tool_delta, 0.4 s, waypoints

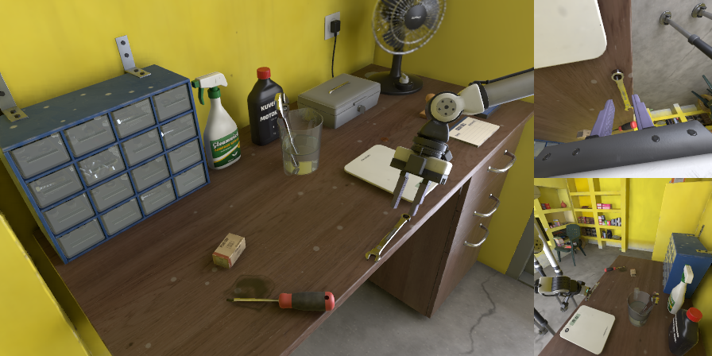R 261 576 656, -37 83 -42, 74 0 -67, 31. Camera 629, -4 59 81, 100 7 0

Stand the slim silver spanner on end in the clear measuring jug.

R504499548500500500500
